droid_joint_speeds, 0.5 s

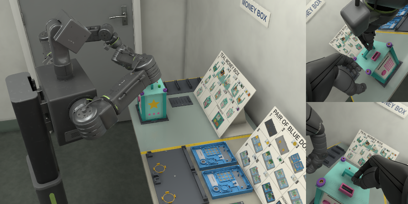R joints 105 -18 -104 81 61 -81 124, 472 227 236, 16 22 -96, 96 -24 11, 0, tips 7 38 103, 15 40 105, 5 36 60, -8 34 53, -18 33 48. L joints 118 91 -109 124 92 -61 5, 432 330 265, 0 -1 -100, -88 48 -1, 30, tips 13 -18 104, 20 -60 105, 5 -60 105, -8 -34 56, -18 -33 50. Torso joints 741. Base. Camera -118 -1086 1092, 36 73 -58, 89 -45 -2

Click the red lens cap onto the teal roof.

[0.01, 0.03, 0.00, 0.04, 0.00, 0.00, 0.02, 1.00, 0.000, -0.006, 0.002, 0.001, 0.007, 0.002, 0.000, 0.001, 0.002, 0.000, 0.000, 0.002, 0.000, 0.000, 0.002, 0.00, -0.01, 0.00, 0.02, -0.02, -0.01, 0.04, 0.63, 0.000, 0.000, 0.000, 0.000, 0.000, 0.000, 0.000, 0.000, 0.000, 0.000, 0.000, 0.000, 0.000, 0.000, 0.000, 0.000, -0.012, -0.112, 0.004]
